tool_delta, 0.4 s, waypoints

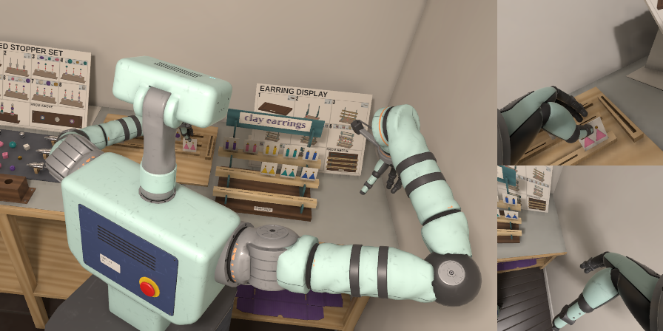R 368 667 732, -23 96 -13, 83 26 50, 81, tips 13 -10 103, 18 89 104, 3 90 105. L -97 1006 1298, 43 90 8, -2 10 -100, 15, tips 12 -26 104, 18 -53 105, 4 -53 105. Base. Camera 1089, 7 65 76, 99 -11 0

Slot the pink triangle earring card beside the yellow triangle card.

R500500500 L495504513500500500501t501501500i500500500m500500500 B500500500
